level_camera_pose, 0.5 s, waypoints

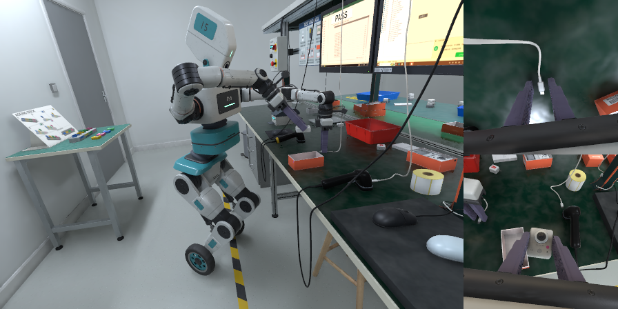R 261 250 913, 64 76 -12, -19 0 -98, 44. L 430 441 1120, 0 100 0, -19 0 -98, 30. Base. Camera 1207, -4 35 94, 99 10 0
R565562478564576488481500402044 L607610530500600500481500402030 B500500500

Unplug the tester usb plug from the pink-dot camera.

R565560478564576488481500402034 L598590529503600505462506408030
